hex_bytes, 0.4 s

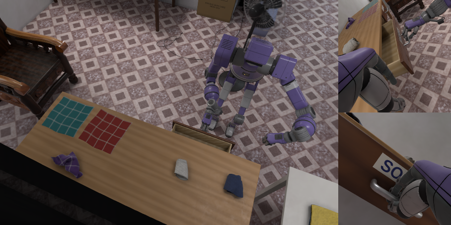R 277 1490 730, -27 74 -61, -29 -67 -68, 0, tips 15 41 123, 23 51 124, 5 49 124, -10 42 56. L 634 1292 565, 0 100 1, 98 0 -18, 17, tips 15 -24 124, 15 -69 125, 7 -44 74, -10 -40 66. Base. Camera 2184, 1 86 52, 100 -1 0

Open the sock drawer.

7FA6916B4800800800FFF800800800800800800800800800800800800800800800800800800D1E800800800800800800800800800800800800800800800
